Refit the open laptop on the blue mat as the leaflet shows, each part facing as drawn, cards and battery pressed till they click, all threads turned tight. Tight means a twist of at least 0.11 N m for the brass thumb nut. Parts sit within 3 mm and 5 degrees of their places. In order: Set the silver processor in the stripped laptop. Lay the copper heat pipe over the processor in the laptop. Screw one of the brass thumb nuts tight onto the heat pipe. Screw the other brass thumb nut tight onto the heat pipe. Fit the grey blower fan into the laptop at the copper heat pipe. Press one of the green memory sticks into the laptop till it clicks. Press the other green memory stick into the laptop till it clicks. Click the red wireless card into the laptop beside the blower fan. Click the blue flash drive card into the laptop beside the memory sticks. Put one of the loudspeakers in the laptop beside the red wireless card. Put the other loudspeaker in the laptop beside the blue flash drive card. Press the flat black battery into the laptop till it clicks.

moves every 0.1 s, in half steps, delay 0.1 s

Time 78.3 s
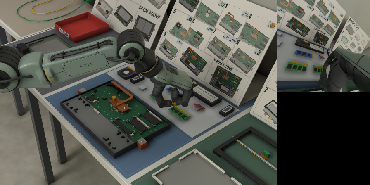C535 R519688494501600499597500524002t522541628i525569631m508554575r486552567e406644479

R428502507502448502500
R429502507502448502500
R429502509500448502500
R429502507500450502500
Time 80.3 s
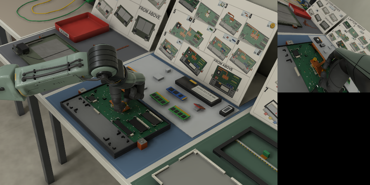C535 R485690497501600499547500588002t522541628i525569631m508554575r486552567e391649475

R500510500
hold
hold
hold
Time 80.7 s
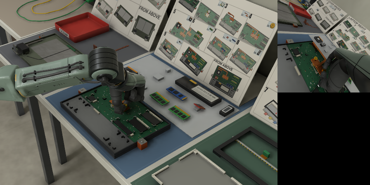C535 R485692497501600499547500588002t522541628i525569630m508554575r486552567e391649475

hold
R498502500500516500500
R498502498500532500500
R498500498500536500500
R498500498500536500500
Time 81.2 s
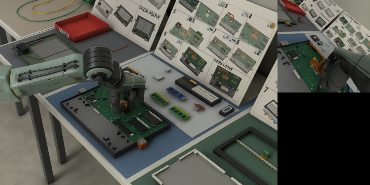C535 R485692497500600499563501578001t522541628i525569630m508554575r486552567e386650476

R500500498500536500500
R498500498500534498500t501504499i501495498
R498500498500522498500t500501500i500498500
Rt500499500i500501500
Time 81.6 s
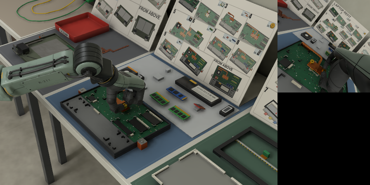C535 R485692497500600499579500562002t522541628i525569631m508554575r486552567e380651476

hold
hold
R500500500t500499500i500501500
Rt500497500i500502500
hold
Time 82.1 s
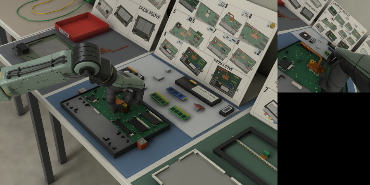C535 R485692497500600499579500561004t522539628i525571631m508554575r486552567e380651476

R496500499t500499500
R478498498t500501500i499501500m500499503r500499502
R462498497502500502500i499501500m500499505r500498505
R477500502502500502500i500499499r500498504
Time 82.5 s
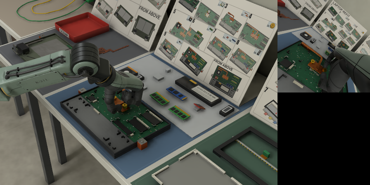C535 R483692497500600499579500561008t522538628i524575631m508554576r487552567e378651476

R504500503i500496498
R521498498
R522500490i500499499
R516500481
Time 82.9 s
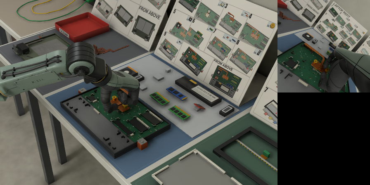C535 R482692497499600500579500561006t522538628i524574630m508553580r487550571e377651477

R506498477
R496498477i501496499
R493500482
R519502510i501494498
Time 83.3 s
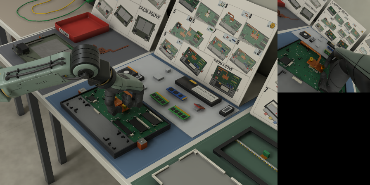C535 R484691493500600500579500561008t522539628i523578631m508553580r487550571e380651476

R542502534i501493497
R527500528m500500501
R497500507i500501501m500499504r500499504
R479500504t502502500i500503502
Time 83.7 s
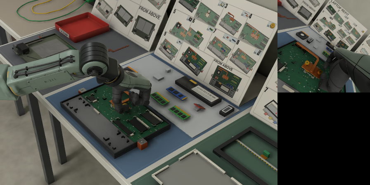C535 R489692497499600500579501561006t520537628i524571629m508553581r487550571e384650476

R478500510
R483500517t503502500
R492500523
R501500525t503503499
